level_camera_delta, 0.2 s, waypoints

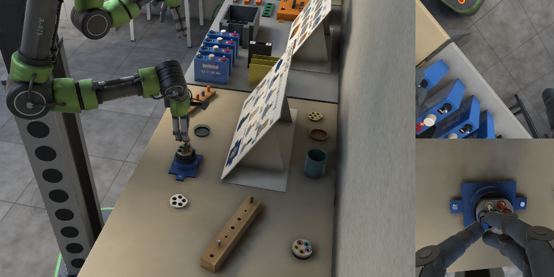R -73 853 1047, 6 99 -12, -17 -11 -98, 0, tips 0 -9 145, 12 9 147, -12 4 145. L -138 760 1595, 0 100 0, -56 0 83, 126, tips 0 75 145, 12 -74 147, -12 -74 147. Base. Camera 1802, 0 64 77, 100 0 0

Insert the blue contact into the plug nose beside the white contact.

R499499500500500500506t500496500i500505500m500505500 L500500500500500500500 B500500500
